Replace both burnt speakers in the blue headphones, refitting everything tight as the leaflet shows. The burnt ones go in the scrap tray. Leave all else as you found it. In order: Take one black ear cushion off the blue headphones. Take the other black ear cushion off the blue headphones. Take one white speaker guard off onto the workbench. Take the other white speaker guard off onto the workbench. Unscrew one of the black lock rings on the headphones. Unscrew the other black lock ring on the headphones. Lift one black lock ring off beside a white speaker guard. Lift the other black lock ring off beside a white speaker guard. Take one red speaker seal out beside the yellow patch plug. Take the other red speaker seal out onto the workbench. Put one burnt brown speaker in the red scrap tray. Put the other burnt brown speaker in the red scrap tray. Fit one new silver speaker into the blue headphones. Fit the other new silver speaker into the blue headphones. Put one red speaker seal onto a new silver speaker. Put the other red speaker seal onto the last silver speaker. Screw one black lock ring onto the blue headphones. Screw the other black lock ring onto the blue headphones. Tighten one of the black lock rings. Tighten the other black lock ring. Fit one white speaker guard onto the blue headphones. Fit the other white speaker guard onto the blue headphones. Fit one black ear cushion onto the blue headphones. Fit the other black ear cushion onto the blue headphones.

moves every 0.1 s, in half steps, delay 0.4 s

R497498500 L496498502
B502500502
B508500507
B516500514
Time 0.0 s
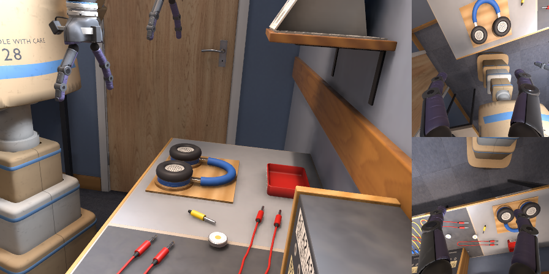C519 R439542430500600500542500591126t500426646i500574647e388462407 L474513490500600500458500409126t500575646i500426647e431452527

B523501521
B529501527
B535502532
B539502535
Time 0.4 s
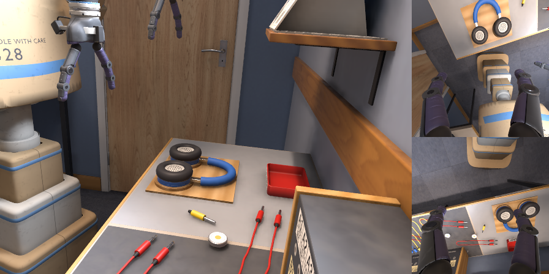C519 R441541430500600500541500591126t500426646i500574647e390463407 L475513490500600500459500409126t500575646i500426647e432452527

B541502537
B542502538
B541502537
B537502534
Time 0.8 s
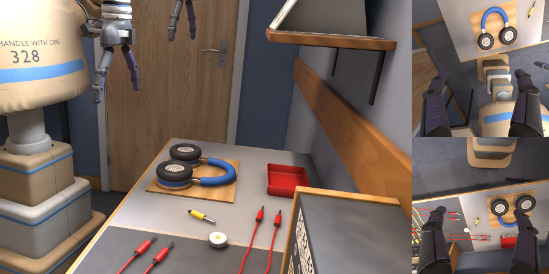C519 R458542432500600500534500594126t500426646i500574647e407463405 L488513495500600500466500406126t500575646i500426647e440452528

B534501531
B528501525
B521501518
B512500511
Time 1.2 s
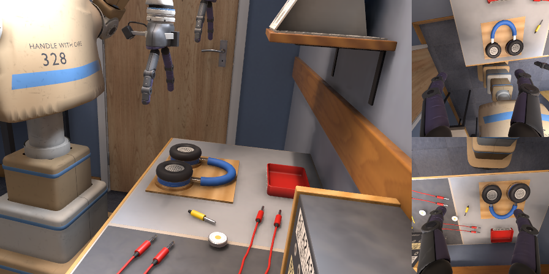C519 R480542437500600500523500597126t500426646i500574647e432463405 L503513503500600500477500403126t500575646i500426647e452452531

hold
hold
hold
L500502500
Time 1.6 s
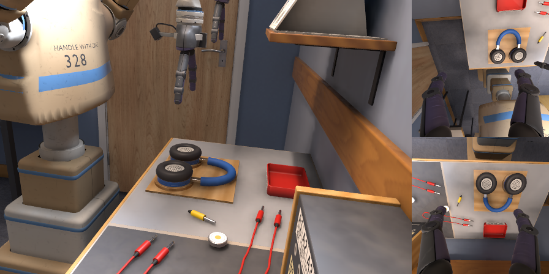C519 R493542441500600500517500599126t500426646i500574647e449462406 L512513509500600500483500401126t500575646i500426647e460451534

hold
hold
hold
R490498507500480500500t500502500i500498500 L480498481500480500500t500498500i500503500
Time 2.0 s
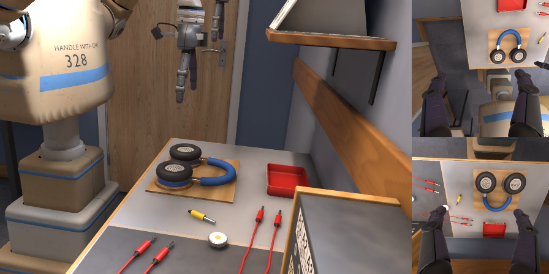C519 R493541442500600500516500599126t500426646i500574647e451462406 L511513509500600500484500401126t500575646i500426647e460451534

R484498517500462500500t500510500i500491500 L465498459500462500500t500490500i500509500e493496490
R477502525500452500500t500509503i500486504 L449500438500452500500t500490503i500514504e484492488
R474508528500452500500t500502500i500497500 L439504428500450500500t500497500i500503500e484492485
R478524523500452500500t500501499i500498499 L443522429500452500500t500499499i500503499e498502493
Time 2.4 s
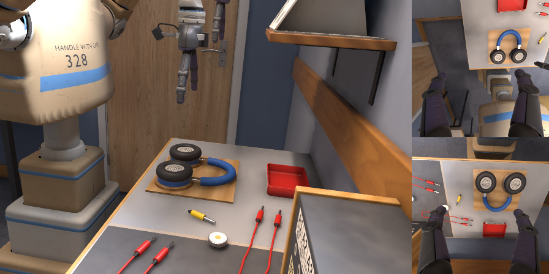C519 R494542442500600500515500599126t500426646i500574647e451463406 L512513509500600500485500401126t500574646i500426647e460452533

R484540517500452500500t500500498i500501498 L452546438500452500500i500499498e516510504
R489550512500452500500t500502499i500499499 L462572453497452500500t500498499i500501499e532520516
R492552509501452499500t500506501i500491501 L472588468497452500500t500493502i500512502e544530520
R495552506501452499500t500521503i500468502 L481594479497450500500t500479502i500533501
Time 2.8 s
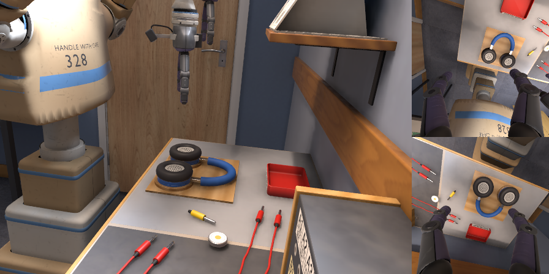C519 R489543447500600500482500598115t500433648i500564649e450461408 L501514495500600501518501402114t500566647i500436648e457450532

R494552503500452500500t500507501i500491501 L485596483499450499500t500494501i500508501
R494552503500452500500t500495498i500509498 L490596490499452499500t500506498i500489498
R494552503500452500500 L490600493499450499500
R496550502501454499500 L493598496497452500500
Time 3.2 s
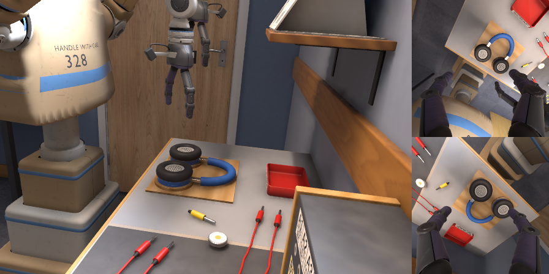C519 R488554449500600500449500586105t500438647i500559648e452464408 L495530486500600501551501414103t500562647i500442648e462453534

R496550502501452499500 L493600496499452501500
R497546500500452500500 L494598497500452500500
R497544500500452500500 L494598497501450499500
R497534500500452500500e508514515 L496584499500450497500
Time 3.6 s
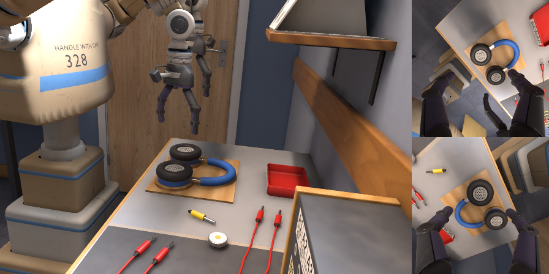C519 R487565450500600499422500563106t500438646i500560647e456469410 L493551484500600500578500437106t500562646i500440647e474465535

R497524500501456499500e503506514 L497560500499456499500
R497512500501470499500e502504510 L497534503499472499500
Re503506503 L499512501499488499500
hold
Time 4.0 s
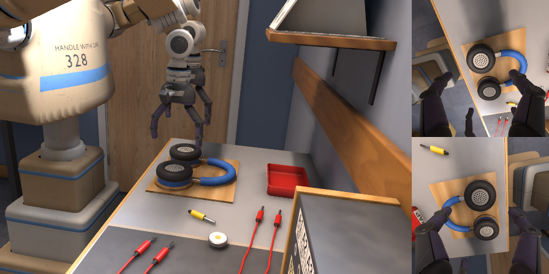C519 R487576450500600500406500533109t500437646i500563647e459474411 L492572483500600501595501467109t500563646i500437647e482479532

hold
hold
hold
L497496500
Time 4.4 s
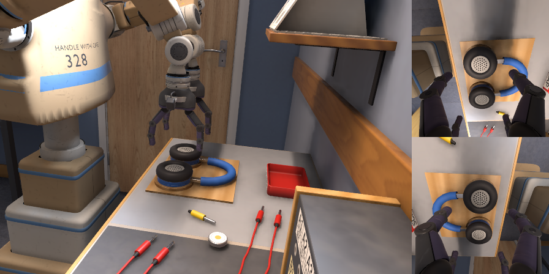C519 R487578450500600500401500516109t500437646i500563647e459474413 L492579483500600500599500484109t500563646i500437647e485486532

R497496500 L497494500
hold
R497496500
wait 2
R497514497 L497512497
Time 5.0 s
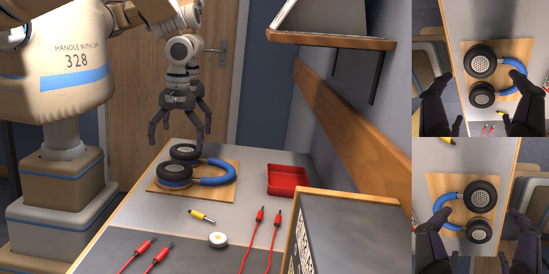C519 R487578450500600500401500516109t500437646i500563647e459474413 L492578483500600500599500484109t500563646i500437647e485486532

R496532496e516532498 L496530493
R496550496e523550497 L497548494
R497560497e525560494 L497560497
R499562499499500499500e524564495 L497562500500500500500
R497556500e518556501 L496558502
R496532502 L497534503
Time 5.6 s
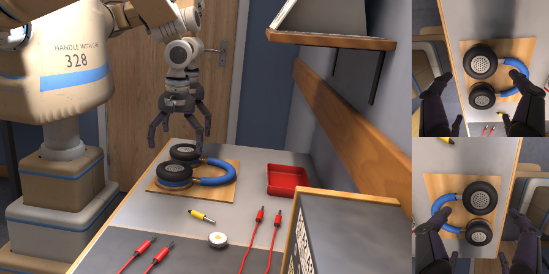C519 R487581449500600500401500516109t500437646i500563647e460477412 L492581483500600500599500484109t500563646i500437647e485488531

hold
R497498500
Rt500509500i500494500 Lt500491500i500506500
Rt500515500i500488500 Lt500485500i500512500
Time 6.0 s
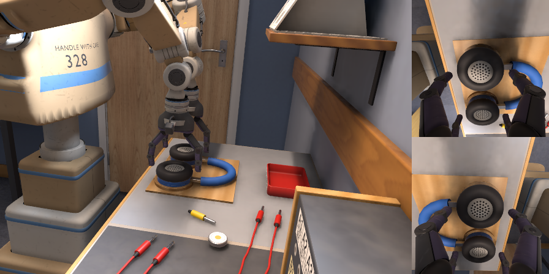C519 R487594449500600500401500516110t500437646i500563647e465489412 L492594482500600500599500484109t500563646i500437647e487496529

Ri500488500
Rt500500501i500497501 Lt500500501i500500501
Rt500512502i500477501 Lt500492501i500520501
Rt500527499i500455495 Lt500476500i500542497
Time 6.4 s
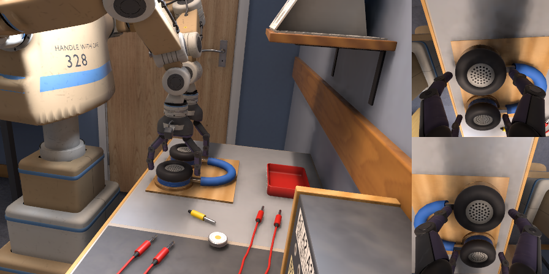C519 R486596449500600500401500516107t500438646i500562647e465490412 L492596482500600500599500484107t500562646i500438647e487498529

Rt500537496i500445489 Lt500464496i500556488
Ri500447489 Lt500464496i500554489
Rt500540493i500444486 Lt500461494i500556486
hold
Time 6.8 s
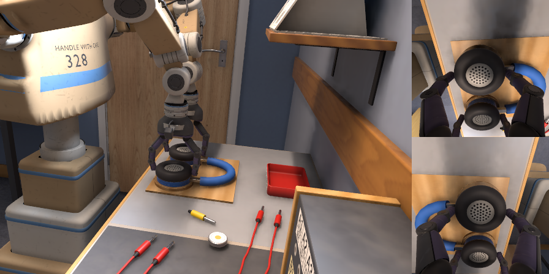C519 R486596449500600500401500516094t500444646i500555647e465490412 L492596482500600500599500484094t500555647i500444647e487498529

hold
Rt500539494 L499502501
L499506501
R497496500 L499506501
R497494500
R497492500
R497490500
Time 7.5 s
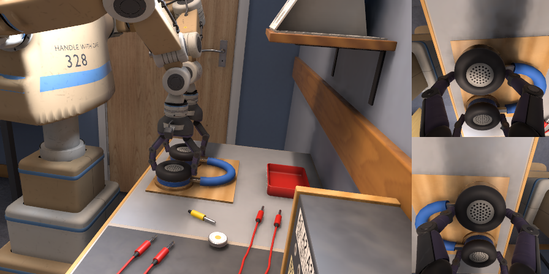C519 R487596449500600500401500517091t500446646i500553647e465490412 L492596482500600500599500484091t500553646i500446647e487498528

R499498499 L497502500
R499510499 L497496500
L499494501
L499492501
R497506500 L497490500
L497490500
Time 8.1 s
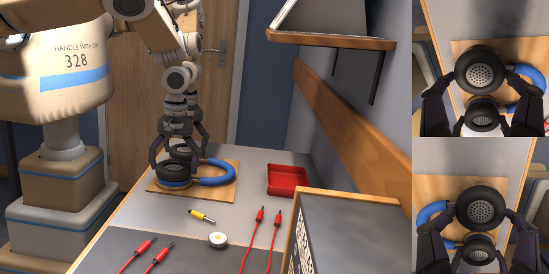C519 R486595449500600500401500516091t500446646i500553647e465490412 L492596482500600500599500484090t500553646i500446647e487498528

L497494500
hold
hold
R497482500 L497482500e497484500
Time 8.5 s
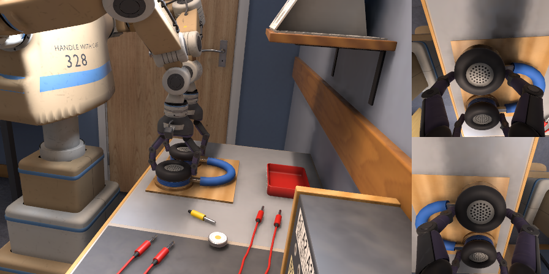C519 R487596449500600500401500516091t500446646i500554647e465490412 L492595482500600500599500484090t500553646i500446647e487497529

R497462494 L502468504
R489456468 L523464522
R483464437 L545470543
R481480418 L562480556
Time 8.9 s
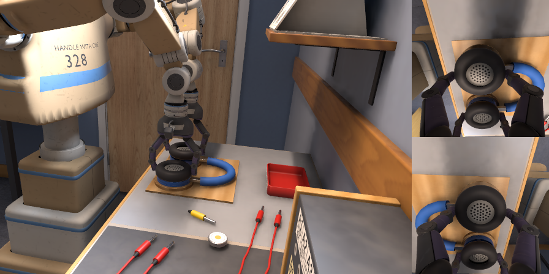C519 R487595449500600500401500516091t500446646i500553647e465490412 L492594482500600500599500484091t500553646i500446647e487497529

R478490410e485498411 L571490564
R478496410 L571498564
R478498410e476508412 L568502565
R478498410e472514416 L564516560
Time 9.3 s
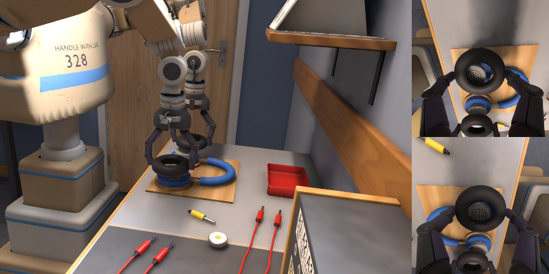C519 R485588440501600500401501516091t500446646i500553647e463484405 L498588488500600500599500484091t500553646i500446647e487492533

R478502410e469524416 L555534552
R479518414e469534422 L533558532
R481536427e476548436 L513570512e510562493
R487556455e493562463 L499554501e508552494
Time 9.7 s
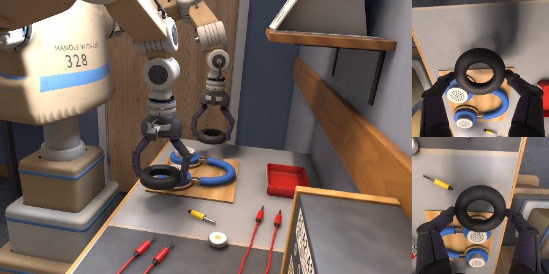C519 R480588421501600500401501516091t500446646i500553647e459484386 L513588501499600500599500484090t500553646i500446647e488492542

R495566485 L497526500
R497554500
R497528503t500529498i500456493e507528501 L497500503t500472498i500545493
Rt500510500i500484500e501520499 Lt500490500i500516500
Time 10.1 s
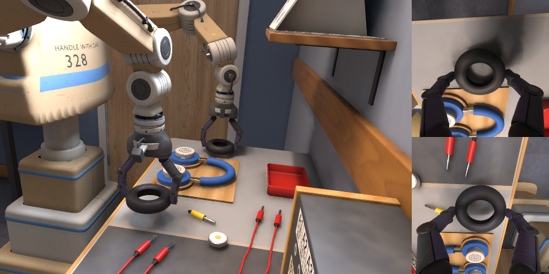C519 R477593405500600500401500516091t500446646i500553647e452490369 L520601507499600500599501484090t500553646i500446647e490500543

Rt500499500i500501500 Lt500501500i500499500
Rt500497500i500503500 Lt500503500i500497500
Rt500496500i500505501 Lt500504500i500495500
R499498501t500493500i500506500 Lt500507500i500494500
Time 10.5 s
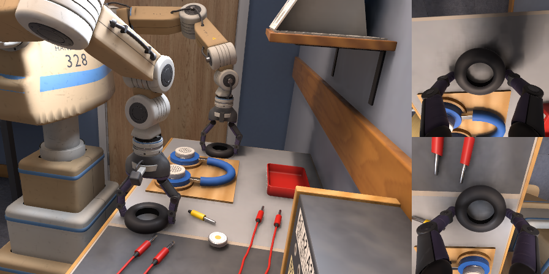C519 R477603404500600500401500516091t500446646i500554647e453500368 L520603507500600500599500484091t500553646i500446647e490503543

Rt500496500 Lt500505500i500496500
Rt500499500i500499499 Lt500502500i500501500
Lt500499500
hold
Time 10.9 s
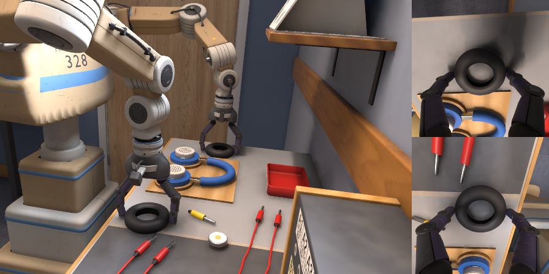C519 R477603404500600500401500516100t500442646i500558647e453501367 L520603507500600500599500484099t500557646i500441647e490503543

Rt500501500 Lt500499500
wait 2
R499462501i500501500 L499462501
R500428506t500506500i500494500 L496428499t500495500i500505500
R504418531t500512500i500488500 L478418485t500489500i500511500
R509432561t500511500i500488500 L460436470t500489500
R517460584t500508500i500490500e539476572 L446462458t500492500i500511500
